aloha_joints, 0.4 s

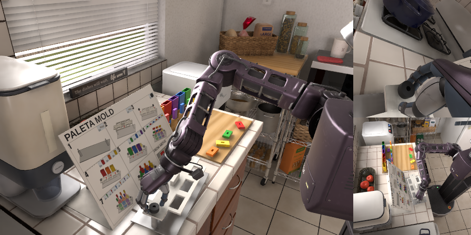R joints 105 17 -123 108 54 -38 73, 480 61 79, 0 0 -100, 75 66 -1, 30, tips 13 19 105, 20 62 105, 5 60 105, -8 34 55, -18 33 50. Torso joints 729. Base. Camera 292 556 643, 23 -85 -48, -96 -28 3
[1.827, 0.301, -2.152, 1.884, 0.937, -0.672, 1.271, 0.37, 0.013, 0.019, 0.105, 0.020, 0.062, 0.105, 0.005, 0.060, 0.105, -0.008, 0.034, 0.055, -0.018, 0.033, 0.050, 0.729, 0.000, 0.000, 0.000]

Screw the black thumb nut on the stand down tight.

[1.837, 0.308, -2.167, 1.876, 0.967, -0.609, 1.193, 0.25, 0.013, 0.026, 0.105, 0.020, 0.063, 0.105, 0.005, 0.056, 0.105, -0.008, 0.034, 0.055, -0.018, 0.033, 0.050, 0.729, 0.000, 0.000, 0.000]
